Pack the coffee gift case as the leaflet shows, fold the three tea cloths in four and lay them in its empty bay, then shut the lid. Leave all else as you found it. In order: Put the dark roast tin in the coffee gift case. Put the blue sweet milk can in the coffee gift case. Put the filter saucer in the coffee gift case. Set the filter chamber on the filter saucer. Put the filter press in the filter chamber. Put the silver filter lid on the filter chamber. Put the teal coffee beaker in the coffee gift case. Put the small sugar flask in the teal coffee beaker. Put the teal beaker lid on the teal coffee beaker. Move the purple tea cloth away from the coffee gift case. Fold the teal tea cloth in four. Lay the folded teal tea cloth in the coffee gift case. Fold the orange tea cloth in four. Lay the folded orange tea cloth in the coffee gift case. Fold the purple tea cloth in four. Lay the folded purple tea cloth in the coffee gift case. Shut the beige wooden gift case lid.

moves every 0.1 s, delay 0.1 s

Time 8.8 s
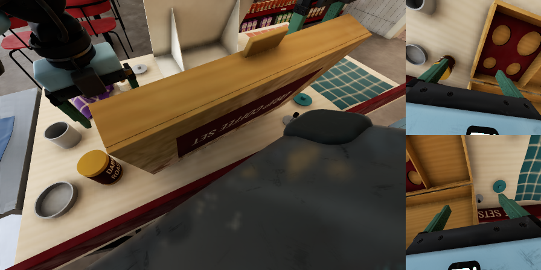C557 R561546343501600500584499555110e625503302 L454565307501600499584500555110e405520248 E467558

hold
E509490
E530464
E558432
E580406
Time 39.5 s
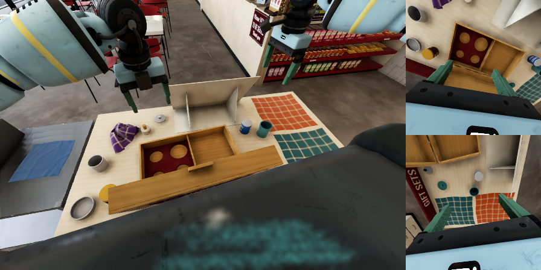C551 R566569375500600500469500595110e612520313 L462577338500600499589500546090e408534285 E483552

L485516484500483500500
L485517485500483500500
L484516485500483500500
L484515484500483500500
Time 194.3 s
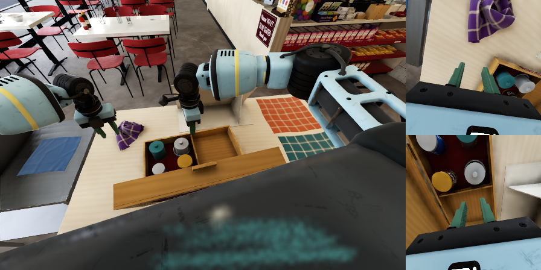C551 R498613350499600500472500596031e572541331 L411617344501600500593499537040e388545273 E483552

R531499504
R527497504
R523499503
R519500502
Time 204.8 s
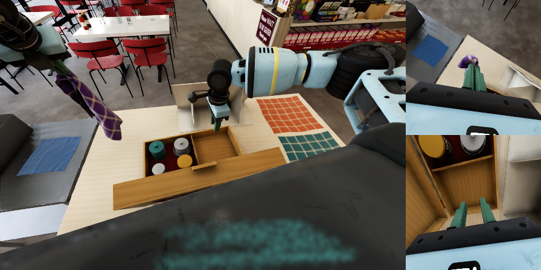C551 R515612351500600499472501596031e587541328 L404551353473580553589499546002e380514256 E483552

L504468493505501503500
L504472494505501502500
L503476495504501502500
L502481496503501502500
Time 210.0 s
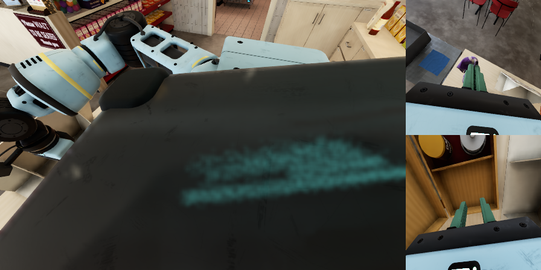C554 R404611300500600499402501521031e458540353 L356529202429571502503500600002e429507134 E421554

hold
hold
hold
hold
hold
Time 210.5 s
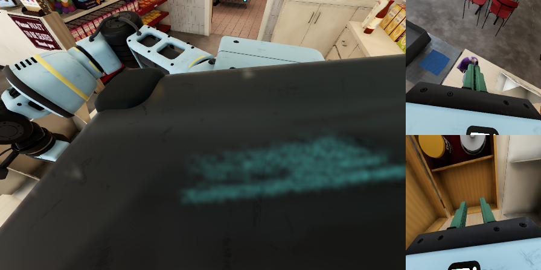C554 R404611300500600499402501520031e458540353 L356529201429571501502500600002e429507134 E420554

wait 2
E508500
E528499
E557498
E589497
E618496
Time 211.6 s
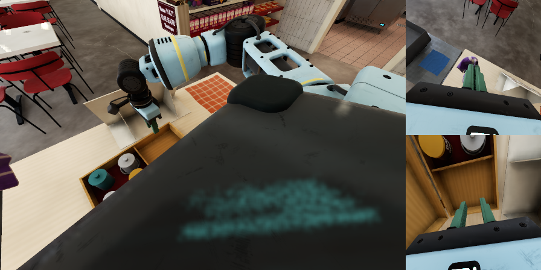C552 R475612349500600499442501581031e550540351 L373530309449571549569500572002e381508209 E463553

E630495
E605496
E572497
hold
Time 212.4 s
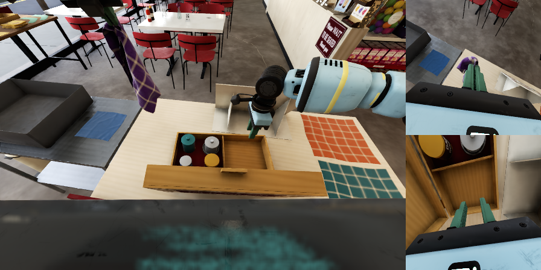C551 R550612342500600499502501600031e611541299 L444530371488571570599500516002e391508287 E500552

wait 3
B500498500
B499495499
B499493499
B499490498
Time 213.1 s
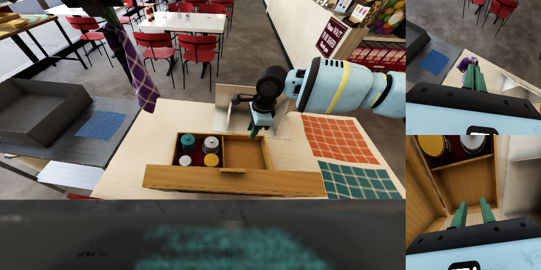C551 R550612342500600499502501600031e612541299 L444530371488571570599500516002e391508287 E500552

B499488498
B498485498
B497483498
B497480497
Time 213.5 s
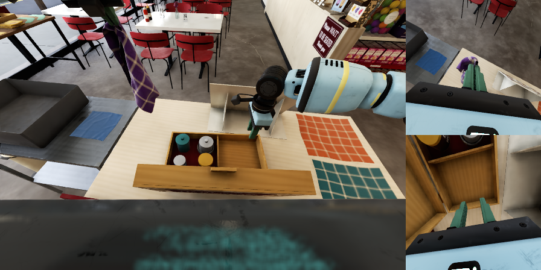C551 R550612342500600499502501600031e612541299 L444530371488571570599500516002e391508287 E500552

B497478496
B497476496
B497474496
B497472496
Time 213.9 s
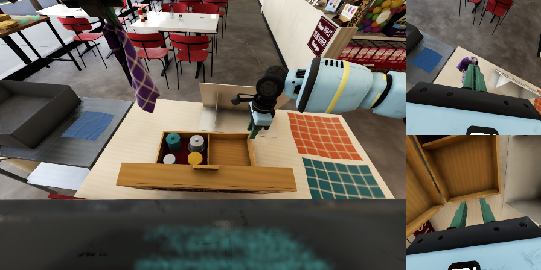C551 R550612342500600499502501600031e612541299 L444530371488571570599500516002e391508287 E500552

B496471496
B496469495
B496467495
B495466495
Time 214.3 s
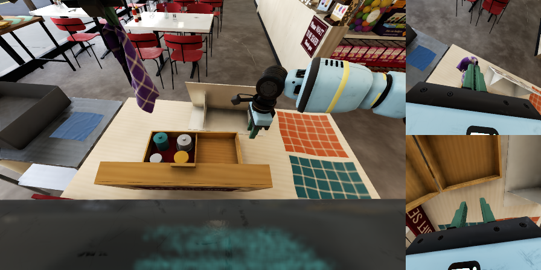C551 R550612342500600499502501600031e610541299 L444530371488571570599500516002e389508287 E500552

B495464494
B495463494
B495462494
B495462494
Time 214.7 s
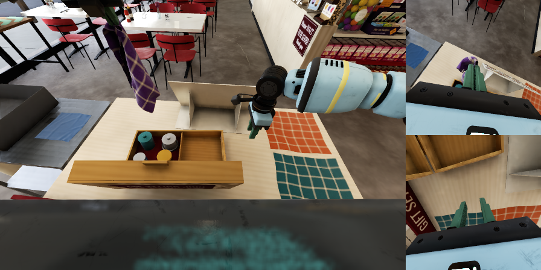C551 R550612342500600499502501600031e611541299 L444530371488571570599500516002e391508287 E500552

B495461494
B495461494
B495461494
B495460494
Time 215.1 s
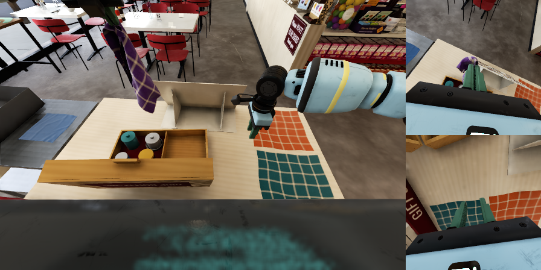C551 R549612342500600499502501600031e611541299 L444530371488571570599500516002e391508287 E500552

L500500500 B495460494
B495461494
B495461494
B495462494
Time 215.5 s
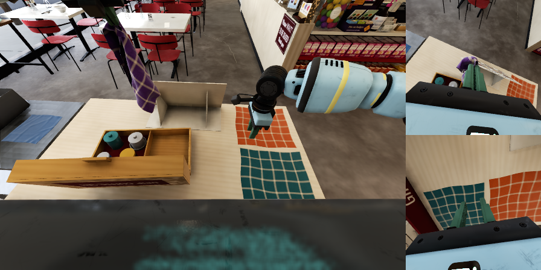C551 R550612342500600499502501600031e611541299 L444530371488571570599500516002e391508287 E500552

B495463494
B495464495
B495465495
B495466495
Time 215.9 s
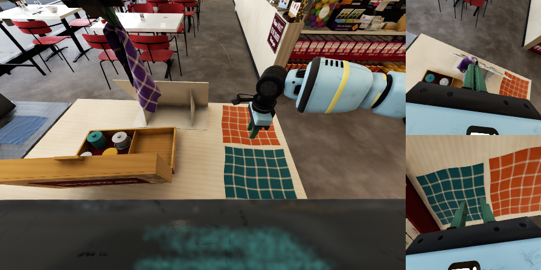C551 R549612342500600499502501600031e611541299 L444530371488571570599500516002e391508287 E500552

B496467495
B496469495
B496471495
B496472496
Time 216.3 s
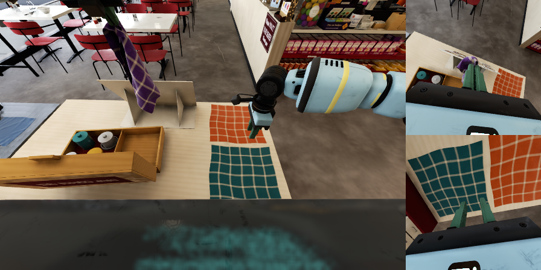C551 R549612342499600499502501600031e611541299 L444530371488571570599500516002e391508287 E500552

B497474496
B497477496
B497479497
B498481497
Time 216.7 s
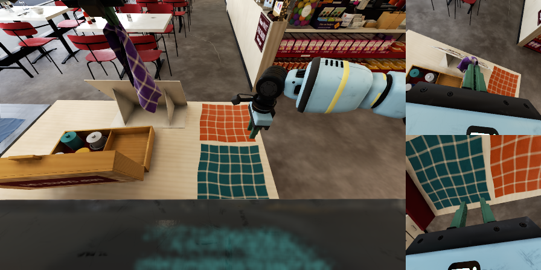C551 R549612342500600499502501600031e610541299 L444530371488571570599500516002e390508287 E500552

B498483497
B498486498
B498489499
B499491499
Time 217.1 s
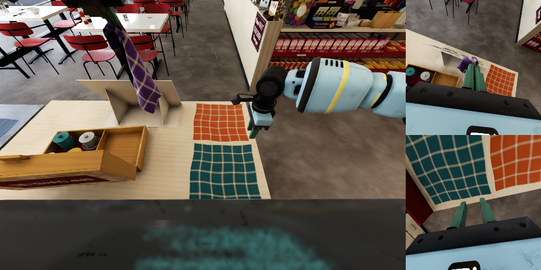C551 R549612342499600499502501600031e611541299 L444530371488571570599500516002e391508287 E500552

B500493499
hold
B500499499
hold
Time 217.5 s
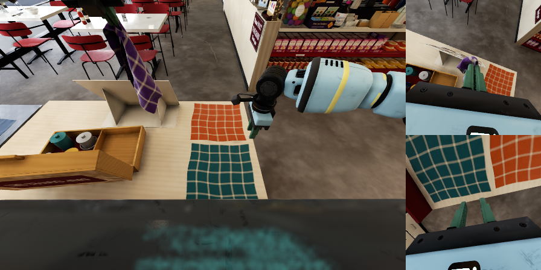C551 R549612342499600499502501600031e611541299 L444530371488571570599500516002e391508287 E500552

hold
hold
hold
hold
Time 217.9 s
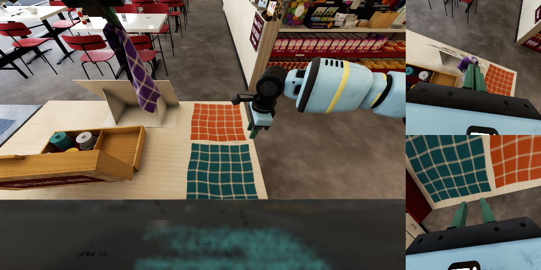C551 R549612342500600499502501600031e611541299 L444530371488571570599500516002e391508287 E500552

hold
hold
hold
hold
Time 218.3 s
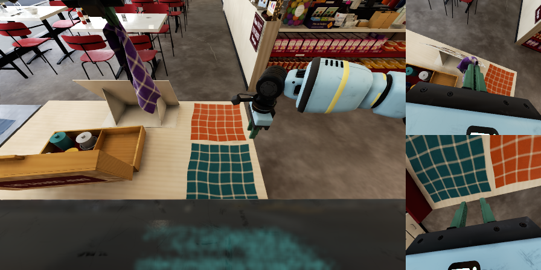C551 R550612342500600499502501600031e611541299 L444530371488571570599500516002e391508287 E500552

hold
hold
hold
hold
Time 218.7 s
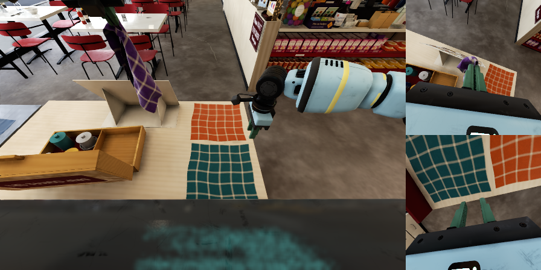C551 R550612342500600499502501600031e611541299 L444530371488571570599500516002e391508287 E500552

hold
hold
hold
hold
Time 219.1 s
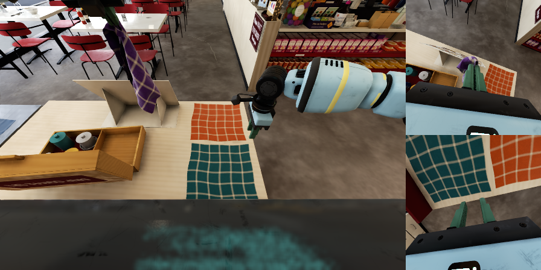C551 R550612342500600499502501600031e611541299 L444530371488571570599500516002e391508287 E500552

hold
hold
hold
hold
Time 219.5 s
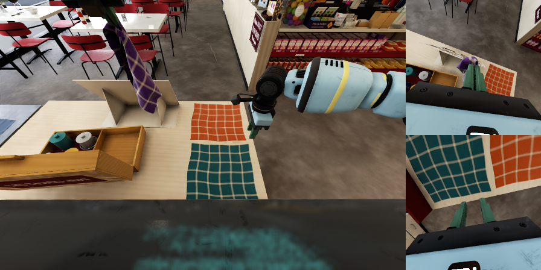C551 R550612342500600499502501600031e611541299 L444530371488571570599500516002e391508287 E500552

hold
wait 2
Le501491495
Le503481490
Le504478488
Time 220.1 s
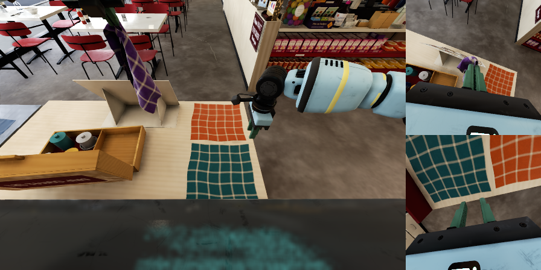C551 R550612342500600499502501600031e611541299 L444530371488571570599500516002e392504285 E500552

Le506478489
Le507478489
Re499498500 Le508479489
Le510479488
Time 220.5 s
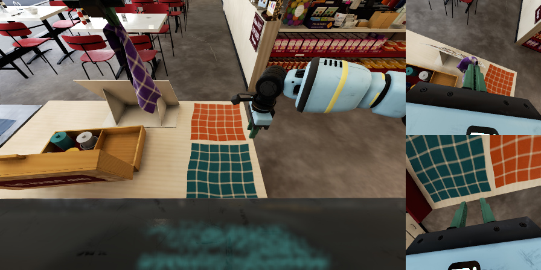C551 R550612343500600499502501600031e611540299 L444531372488571570599500516002e395495280 E500551

Le511481490
Le512480488
Le513480488
hold
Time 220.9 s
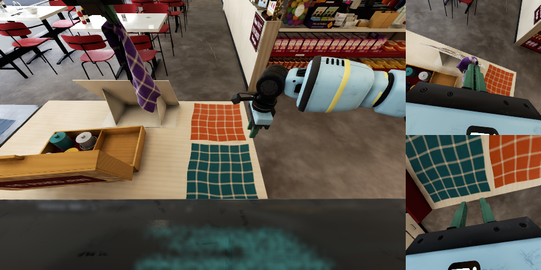C551 R550612342500600499502501600031e611540299 L444531371488571569599500516002e400486275 E500552

hold
hold
L499500500
hold
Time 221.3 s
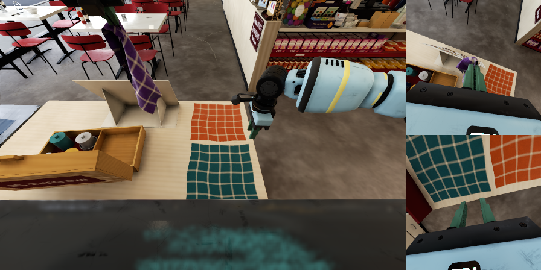C551 R550612342500600499502501600031e612540299 L444530371488571569599500516002e401485274 E500552

hold
hold
hold
hold
L500500499 B501500500
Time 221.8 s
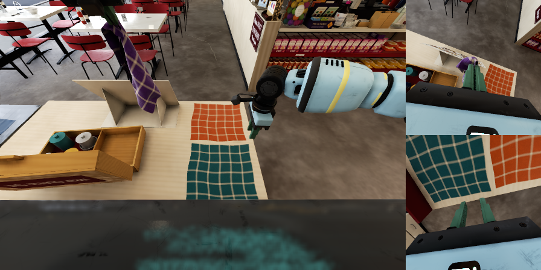C551 R550612342500600499502501600031e611540299 L444530371488571569599500516002e400485274 E500552

L501500496 B503500500
L500500493 B507500500
L500501491 B510500500
L500501490 B512500500
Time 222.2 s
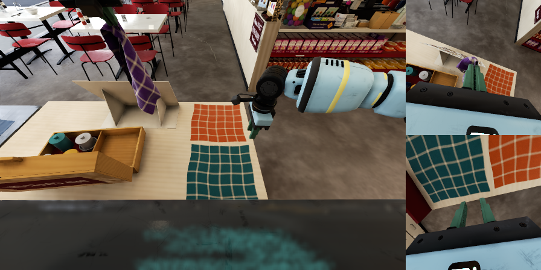C551 R549612342500600500502500600031e611540299 L444530368488571570599500516002e399485273 E500552

L500500488e497495491 B513500500
L500499487 B514500500
L500499487 B513500500
L500502489 B511500500
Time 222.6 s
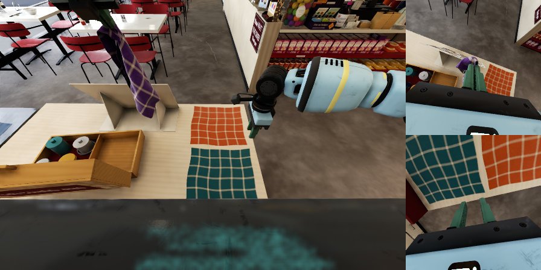C551 R550612343500600499502501600031e611540299 L444530363488571570599500516002e397484269 E500552

L500500492 B509500500
L500499493 B506500500
hold
hold
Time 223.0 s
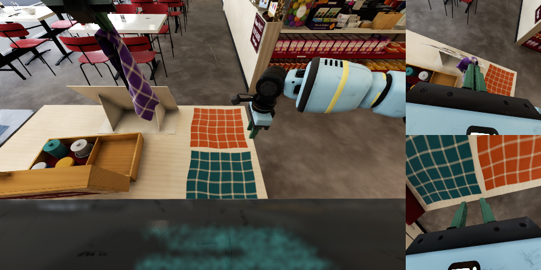C551 R550612342500600499502501600031e611540299 L444531360488571569599500516002e396484267 E500552

hold
hold
hold
hold
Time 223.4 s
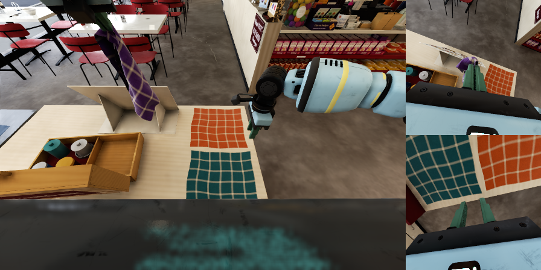C551 R550612342500600499502501600031e611540299 L444530360488571569599500516002e396484268 E500552

hold
L501502500
L503506502499500500500e498506507
L505510504498500500500e499510513
